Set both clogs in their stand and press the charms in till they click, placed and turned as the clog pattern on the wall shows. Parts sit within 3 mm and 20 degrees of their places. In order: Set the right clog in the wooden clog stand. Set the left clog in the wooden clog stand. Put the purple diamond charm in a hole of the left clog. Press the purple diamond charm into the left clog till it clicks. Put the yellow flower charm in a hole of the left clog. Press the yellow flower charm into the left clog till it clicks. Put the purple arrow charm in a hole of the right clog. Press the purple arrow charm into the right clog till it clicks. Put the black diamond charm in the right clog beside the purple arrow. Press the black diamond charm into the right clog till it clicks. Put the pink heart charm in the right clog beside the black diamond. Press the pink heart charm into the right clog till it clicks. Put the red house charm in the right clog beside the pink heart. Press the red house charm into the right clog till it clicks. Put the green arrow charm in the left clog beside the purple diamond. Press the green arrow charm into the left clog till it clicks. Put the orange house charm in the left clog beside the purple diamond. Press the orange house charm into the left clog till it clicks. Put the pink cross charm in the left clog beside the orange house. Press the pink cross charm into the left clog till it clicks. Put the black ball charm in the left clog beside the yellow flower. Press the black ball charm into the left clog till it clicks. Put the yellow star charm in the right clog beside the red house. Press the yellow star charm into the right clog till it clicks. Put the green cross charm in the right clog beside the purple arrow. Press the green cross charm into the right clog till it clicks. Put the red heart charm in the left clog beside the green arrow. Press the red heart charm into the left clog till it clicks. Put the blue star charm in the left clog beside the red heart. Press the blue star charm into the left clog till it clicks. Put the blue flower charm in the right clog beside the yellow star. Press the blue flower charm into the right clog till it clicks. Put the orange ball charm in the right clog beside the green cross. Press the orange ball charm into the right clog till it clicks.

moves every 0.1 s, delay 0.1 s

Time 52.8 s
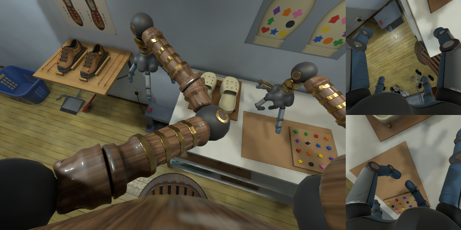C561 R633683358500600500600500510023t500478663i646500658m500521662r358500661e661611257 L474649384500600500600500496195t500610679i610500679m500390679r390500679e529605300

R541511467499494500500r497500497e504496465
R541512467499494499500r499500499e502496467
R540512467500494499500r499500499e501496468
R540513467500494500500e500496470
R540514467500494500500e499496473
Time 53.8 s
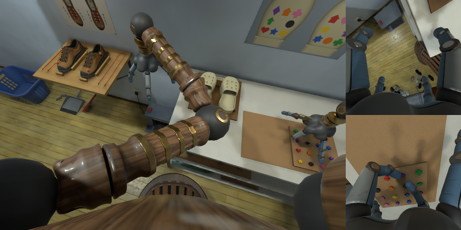C561 R676700325499600500595501533024t500478663i646500657m500522663r356500659e661608223 L474649384500600500600500496195t500610679i610500679m500390679r390500679e529605301

R502506497
hold
hold
hold
R499506499
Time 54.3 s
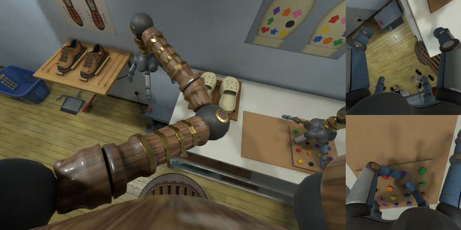C561 R679704323500600500594500535024t500478663i646500657m500522663r356500659e660609222 L474649384500600500600500496195t500610679i610500679m500390679r390500679e529605300

R498512499500499500500
R498513499
R499509499
R499506499
R499505499e501500505
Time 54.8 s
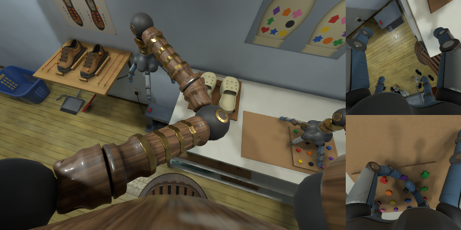C561 R678709323500600500593500536024t500478663i646500657m500522663r356500659e659612223 L474649384500600500600500496195t500610679i610500679m500390679r390500679e529605300

Re501499504
hold
hold
R499500499t500502500m501498500
R499498499t500505500m501495500
hold
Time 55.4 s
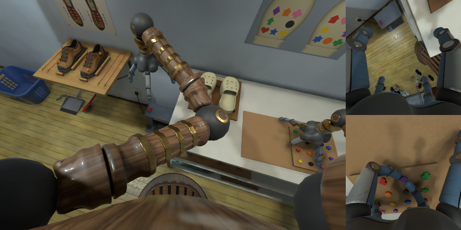C561 R679710323500600500593500536023t500479663i646500657m500521663r356500659e659611224 L474650384500600500600500496195t500610679i610500679m500390679r390500679e529605301

Rt500505500m500495500
Rt500505500m500495500
Rt500505500m500498500
Rt500500499i498500502m500498498r500500499
R499499499i495500505r501500501
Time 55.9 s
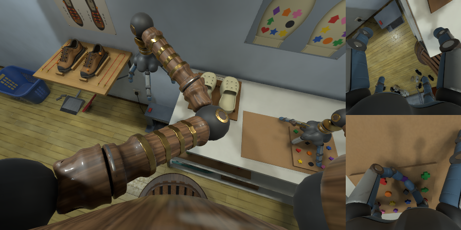C561 R679710323500600500593500536011t500485664i646500657m500516664r356500659e659611223 L474650384500600500600500496195t500610679i610500679m500390679r390500679e529605300

R499495499i494500505r502500501
R499490499t500502499i496500503r501500500
R499486500
R497484502t500502499r504500503
R489478509
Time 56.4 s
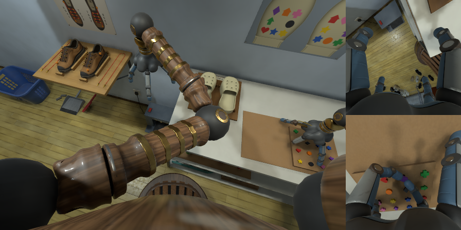C561 R678707323500600500593500536012t500484663i637500666m500516662r359500662e660610223 L474650384500600500600500496195t500610679i610500679m500390679r390500679e529605300

R479473517
R468475526e507493523
R462480531
R459484534500499500500
R459486534
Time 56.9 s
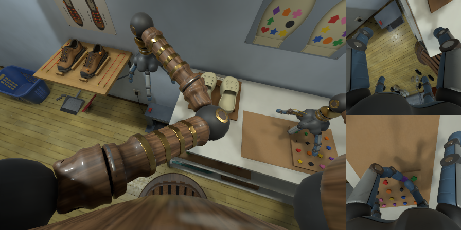C561 R664694335500600500593500536012t500485663i636500666m500516662r363500665e663607234 L474650384500600500600500496195t500610679i610500679m500390679r390500679e529605300

R459486534500499500500e501500539
R459487534e500499541
R459488534e498501543
R458488535500499501500e495503543
R458489535e493502545
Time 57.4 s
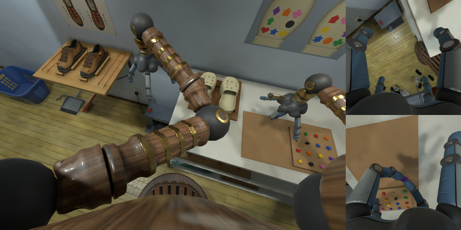C561 R644688353501600500593499537012t500485663i636500666m500516662r363500665e663607251 L474650384500600500600500496195t500610679i610500679m500390679r390500679e529605300

R458491535e491502545
R458493535501499500500e488503545
R458493535e486501546
R458494535e483501547
R458496535e481501546
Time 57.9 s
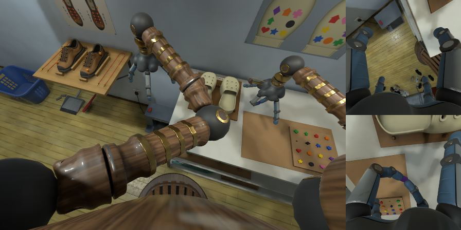C561 R620684374500600499592500538012t500485663i636500666m500516662r363500665e656608280 L474649384500600500600500496195t500610679i610500679m500390679r390500679e529605300

R458497535501499500500e478501545
R458498535e476500545
R458498535501499500500e474499544
R458498535e471498544
R458497535501499500500e469497542
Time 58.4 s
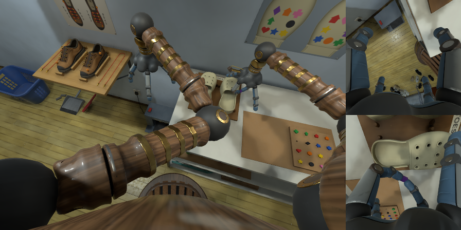C561 R600683392500600499592500539012t500485663i636500666m500516662r363500665e646607299 L474649384500600500600500496195t500610679i610500679m500390679r390500679e529605299

R458497535e467497540
R458498535e464496539
R458498535e462494538
R458498535501499500500e459493537
R458498535e456493536
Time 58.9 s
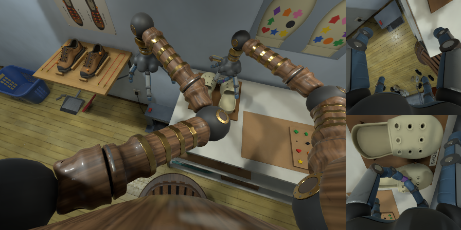C561 R575683414500600499592501540012t500485663i636500666m500516662r363500665e623604325 L474650383500600500600500496195t500610679i610500679m500390679r390500679e530605299

R460498534502499500500e455492533
R463499531502499500500e455492529
R472502523
R482505514
R493503506
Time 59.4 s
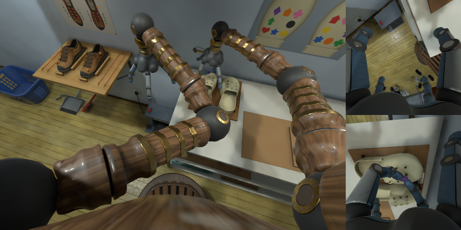C561 R557683429500600499591501541012t500485663i636500666m500516662r363500665e605601337 L474650383500600500600500496195t500610679i610500679m500390679r390500679e530605299

hold
hold
hold
R498504498
R498510498500499500500
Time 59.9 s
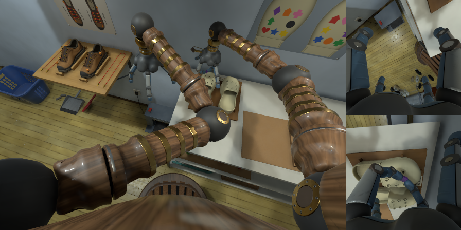C561 R556684431500600500591500541012t500485663i636500666m500516662r363500665e603601338 L474650383500600500600500496195t500610679i610500679m500390679r390500679e530605299

R498512499
R499510499
R500507498
R500504498
R500503499
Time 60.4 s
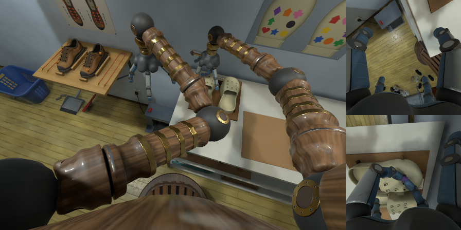C561 R555690431500600500591500542012t500485663i636500666m500516662r363500665e601604338 L474650383500600500600500496195t500610679i610500679m500390679r390500679e530605299

R499503499
R499501499
Ri505500496m500499500
hold
hold
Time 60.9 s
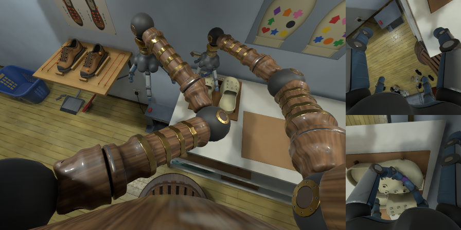C561 R556692431500600500591500542012t500485663i636500666m500516663r363500665e601605338 L474650383500600500600500496195t500610679i610500679m500390679r390500679e530605299

Ri502500499
Rt500499500i499500501m500500499
Rm500501500
Rt500498500m500502500
Rt500498500m500503500
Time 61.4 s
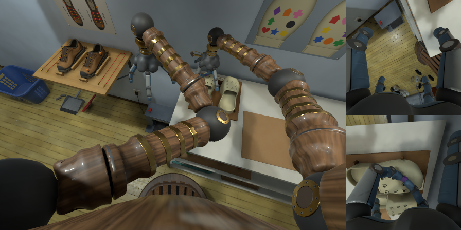C561 R556692431500600500591500542014t500484663i637500665m500517663r363500665e601605338 L474650383500600500600500496195t500610679i610500679m500390679r390500679e530605299

Rt500498500
Rt500498500i503500497m500501500r497500498
Ri506500495r494500495
R499496499t500499500i508500494r493500495
R499491499i507500494r494500495
R502489500
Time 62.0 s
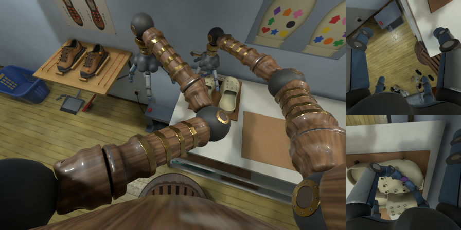C561 R555691431500600500591500542019t500481663i643500660m500519663r357500660e601604338 L474650383500600500600500496195t500610679i610500679m500390679r390500679e530605299

R508492503
R510497504i503500497r499500499
R508500503i504500496
R504503501e495497504
R501506500
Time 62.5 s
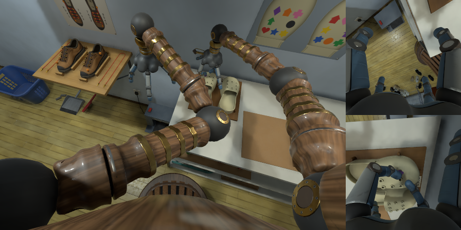C561 R560689433500600500591500542019t500481663i643500660m500519663r354500658e601602338 L474650383500600500600500496195t500610679i610500679m500390679r390500679e530605299

R498507498i505500496
R497508497t500499501i503500497
R497509498i503500497
R498510498t500496505i501500499
R499509498500500499500t500494507 L499500500
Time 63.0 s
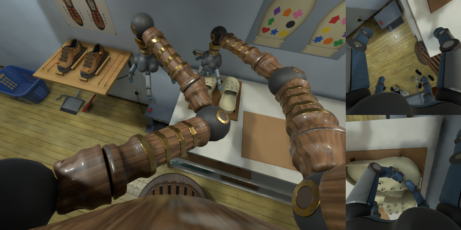C561 R559691433499600500591501542015t500485658i646500658m500519663r354500658e601603339 L474649384500600500600500496195t500610679i610500679m500390679r390500679e530605300

Rt500493508
Rt500492509
Rt500491510
Rt500490511
R500502498t500483511m500505500
R499493498t500481512
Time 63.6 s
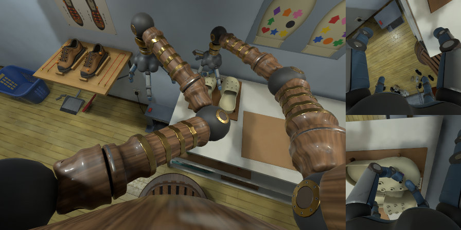C561 R559691434499600500591501542016t500484659i646500657m500519663r354500658e601603339 L474649384500600500600500496195t500610679i610500679m500390679r390500679e530605300

R502485494t500481510
R508478487500499499500t500486506
R519477478t500500499e530495487
R530484469500498500500t500508495e540499478
R538492464500497500500t500511494e542504473
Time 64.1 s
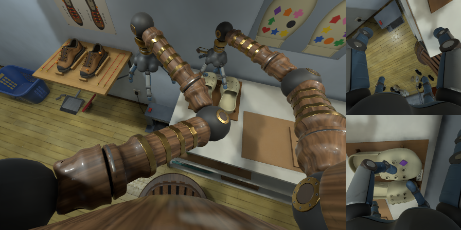C561 R565682426501600500590499543039t500465669i646500657m500524663r354500658e610601334 L474649383500600500600500496195t500610679i610500679m500390679r390500679e530605299

R540498463499497500500e540506469
R539500463499498500500e536508468
R538501462499498500500t500501499e535507466
R538500462499498500500e533506464
R540500461499498500500e530504465
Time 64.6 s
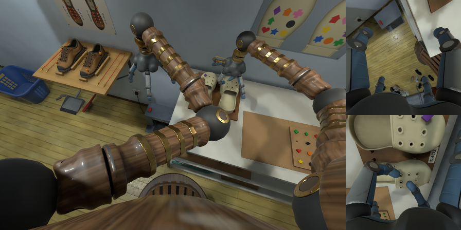C561 R586682407500600501588499548030t500475663i646500657m500524663r354500658e633604316 L474649383500600500600500496195t500610679i610500679m500390679r390500679e530605299

R540500461499497500500e528503463
R540500462499497500500e526503462
R539500462499498500500e524502462
R539500462498498500500e522501461
R539501462498498500500e520500461
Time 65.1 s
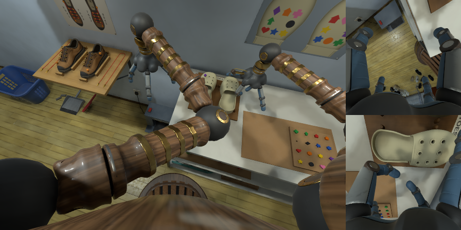C561 R608682387500600501586499552030t500475663i646500657m500524663r354500658e650607293 L474649384500600500600500496195t500610679i610500679m500390679r390500679e529605300

R539501462499498500500e518499460
R539502462499498500500e517498458
R539502463499498500500e514498460
R539504463499497500500e512498460
R539505463e510497460
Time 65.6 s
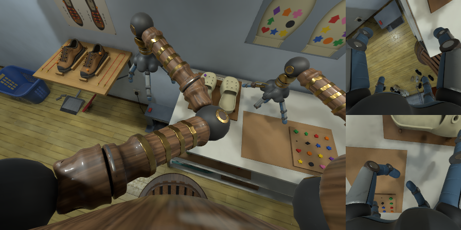C561 R630684367500600500583500556030t500475663i646500657m500524663r354500658e660606269 L474649384500600500600500496195t500610679i610500679m500390679r390500679e529605300

R539506463499498499500
R538506463500498499500
R537507463500498500500
R538509463499498500500e503496465
R539509463499498500500e502494467
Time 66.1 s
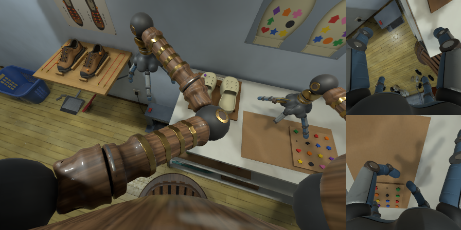C561 R653689345500600500580500560030t500475663i646500657m500524663r354500658e664605242 L474649384500600500600500496195t500610679i610500679m500390679r390500679e529605300

R538508464500498500500e501494467
R538508463500498499500
R538508463500498499500
R538509463500497500500
R538509463
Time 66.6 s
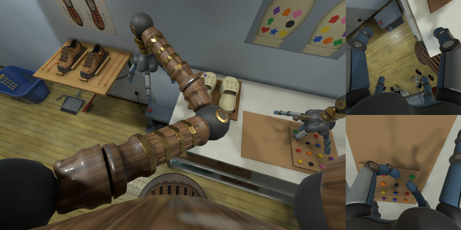C561 R673693327500600501578500563030t500475663i646500657m500524663r354500658e664603226 L474649384500600500600500496195t500610679i610500679m500390679r390500679e529605300

R537508464499498499500e502484481
R536508465499498499500e511460489
R536508465500498500500e513453495
R536508466500498500500e509461497
R530509471500498500500e505476499
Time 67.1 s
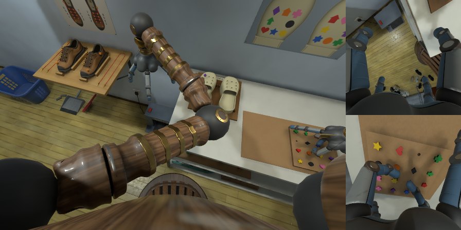C561 R693699308500600500575500566030t500475663i646500657m500524663r354500658e666589216 L473650384500600500600500496195t500610679i610500679m500390679r390500679e529605301

R520511480500498500500e502492501
R510509489e500502502
R503504495e500504503
R499500498500500499500e500501502
hold
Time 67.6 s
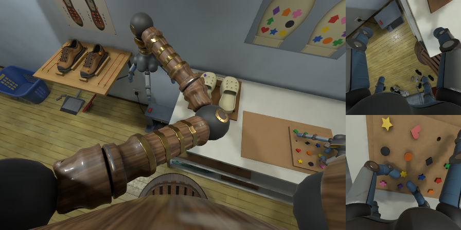C561 R701704301500600500573500568030t500475663i646500657m500524663r354500658e667583215 L473650384500600500600500496195t500610679i610500679m500390679r390500679e529605301

hold
hold
R499504500
R499509500
R498511500
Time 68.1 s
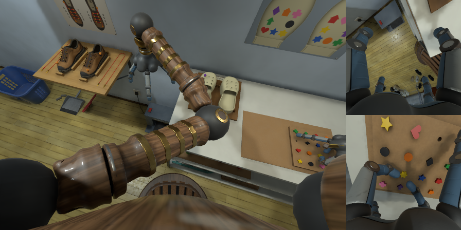C561 R701705301500600500573500568030t500475663i646500657m500524663r354500658e667584215 L473650384500600500600500496195t500610679i610500679m500390679r390500679e529605301

R499510500
R499507500
R499504499
hold
hold
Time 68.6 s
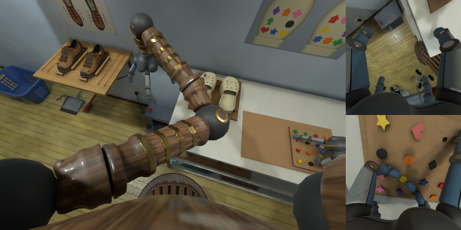C561 R701710301500600500573500568030t500475663i646500657m500524663r354500658e666587217 L473650384500600500600500496195t500610679i610500679m500390679r390500679e529605301

hold
Rt500505500m500495500
hold
Rt500505500m500495500
Rt500505500m500495500
Rt500505500m500495500
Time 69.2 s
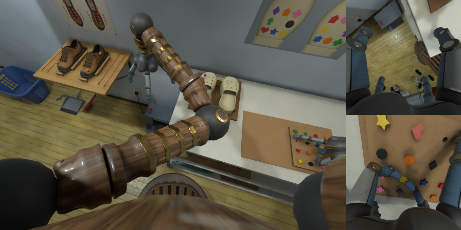C561 R701710301500600500573500568020t500480663i646500657m500520663r354500658e666588217 L473650384500600500600500496195t500610679i610500679m500390679r390500679e529605301

Rt500501499m500499499
Ri496500503m500498497r503500503
Ri494500505r506500505
R499497500t500502499i493500505m500497498
R499492499i495500504r503500503
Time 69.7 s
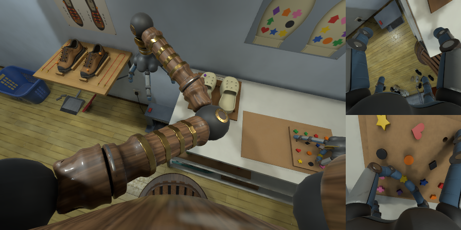C561 R701710301500600500573500568018t500481663i642500661m500518662r358500661e666588217 L473650384500600500600500496195t500610679i610500679m500390679r390500679e529605301

R499488499i496500503m500498500r503500503
R498485500
R492481505r501500501e503490503
R483476512i499500501r498500499e504485505
R472475521e505488511
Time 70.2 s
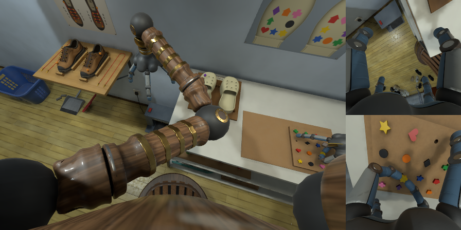C561 R699702303500600500573500568018t500482663i638500664m500519663r361500664e667584216 L473649384500600500600500496195t500610679i610500679m500390679r390500679e529605301

R463479528e505492516
R458485532e505497521
R458488533e505499526
R457490534e505500530
R457490534500501501500
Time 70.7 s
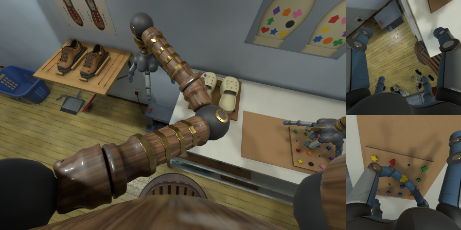C561 R679693319501600500573500568018t500482663i637500665m500519663r360500663e670578223 L474649384500600500600500496195t500610679i610500679m500390679r390500679e529605301

R457489533
R456489533
R457489533e501503536
R457490533e500502539
R457490534e498504541
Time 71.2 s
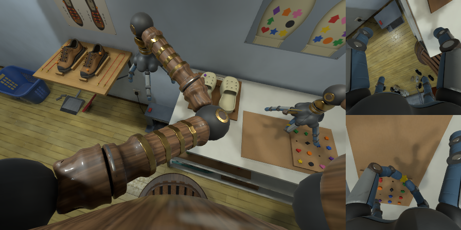C561 R656688338500600500574500567018t500482663i637500665m500519663r360500663e671579240 L474649384500600500600500496195t500610679i610500679m500390679r390500679e529605300

R457490534e497504540
R457490533e495504541
R456491533e493505542
R456492534501501500500e490506545
R456494534e488507545
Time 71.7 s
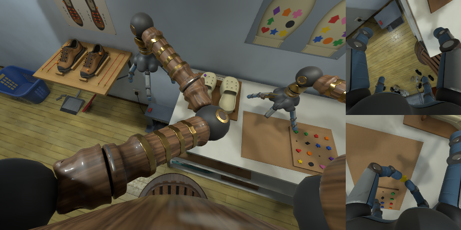C561 R633684357500600500574500567018t500482663i637500665m500519663r360500663e669580262 L474649384500600500600500496195t500610679i610500679m500390679r390500679e529605300

R456494534e485507547
R457494534e483507546
R457496533e480508546
R456497533e478507545
R456497533e475505546
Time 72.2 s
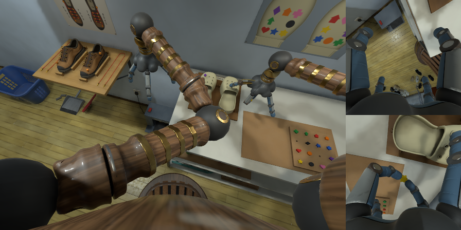C561 R609681376500600500575500566018t500482663i637500665m500519663r360500663e661583287 L474649384500600500600500496195t500610679i610500679m500390679r390500679e529605300

R457497534
R456498534501501500500
R456498533e468506542
R456498533e466503541
R457497534e463503540
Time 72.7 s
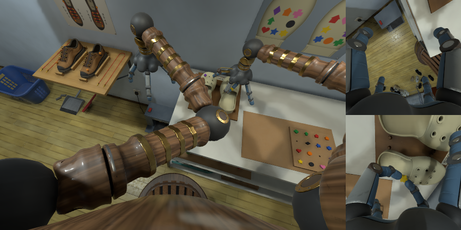C561 R586681395500600499576500566018t500482663i637500665m500519663r360500663e646586310 L474649384500600500600500496195t500610679i610500679m500390679r390500679e530605299

R457498533e461506537
R458498532e461506533
R466501526e465504528
R477504517e475505518
R488504509t500501499m500497498e485505510
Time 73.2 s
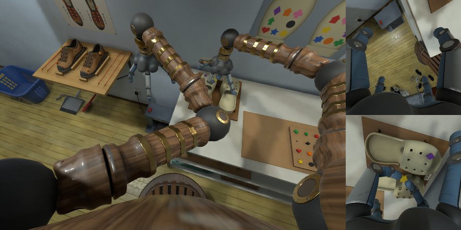C561 R566681412501600499576500566018t500482663i637500665m500519663r360500663e627587329 L474650383500600500600500496195t500610679i610500679m500390679r390500679e530605299

R495502502
hold
hold
hold
R499504500500501500500
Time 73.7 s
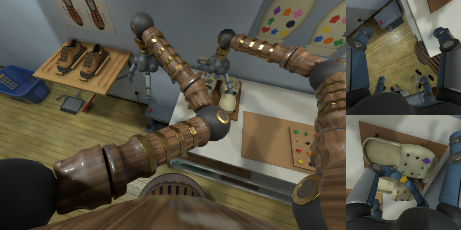C561 R564682413500600500575500566018t500481663i637500665m500519663r360500663e624588331 L474649383500600500600500496195t500610679i610500679m500390679r390500679e530605299

R499509500
R499510499500501500500
R499509499
R499506499
R499504499
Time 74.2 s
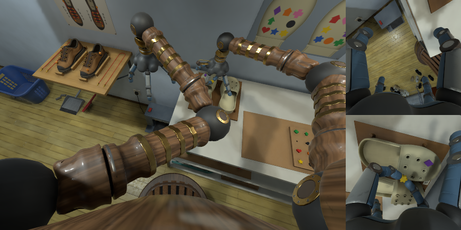C561 R564687413500600500576500564018t500481663i637500665m500519663r360500663e623591331 L474649383500600500600500496195t500610679i610500679m500390679r390500679e530605299

R499503499
R499503498
R499502498
R499500499
hold
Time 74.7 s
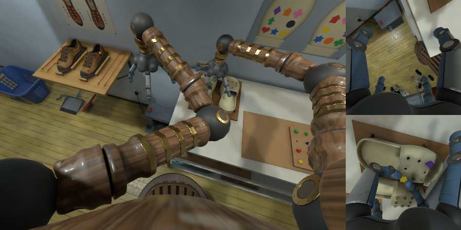C561 R564689413500600500576500564018t500481663i637500665m500519663r360500663e622592331 L474649383500600500600500496195t500610679i610500679m500390679r390500679e530605299

hold
Rm500498499
Rt500501500m500499500r499500500
Rt500499500m500501500
Rt500498500
Rt500498500m500502500
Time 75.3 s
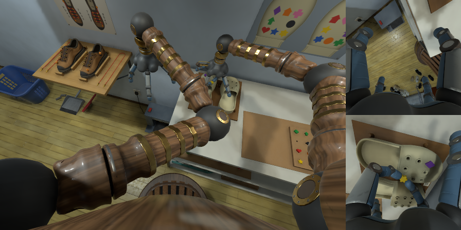C561 R564689413500600500576500564019t500481663i637500665m500519663r361500663e622592331 L474649383500600500600500496195t500610679i610500679m500390679r390500679e530605299

Rt500497500m500503500r501500501
Ri502500499r499500500
Ri505500496r497500497
R499498499i506500495r496500496
R499494499i506500495r495500496
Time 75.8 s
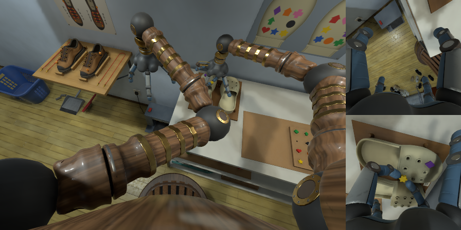C561 R564689413500600500576500564025t500477663i640500663m500522663r360500663e622592331 L474649383500600500600500496195t500610679i610500679m500390679r390500679e530605299

R500491499r495500496
R504492503i503500498e498494503
R508495507r495500496
R509497508
R507501505i501500499
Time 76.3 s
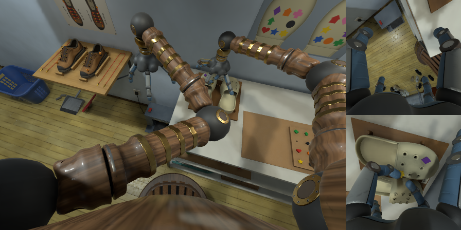C561 R566687416500600500576500564026t500477663i645500659m500522663r356500659e623590331 L474649383500600500600500496195t500610679i610500679m500390679r390500679e530605299

R503504502
R499507499
R497507497
R498509497t500499501
R498509498
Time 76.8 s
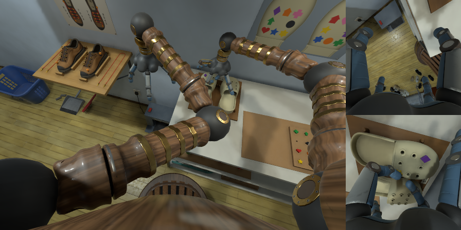C561 R567689417500600500576500564023t500480660i644500659m500522663r356500659e622591332 L474649384500600500600500496195t500610679i610500679m500390679r390500679e530605299

R499509498t500496505
R499508499t500495506
Rt500494508
Rt500492509
hold
R500506499t500487510m500503499
R500498499t500486510
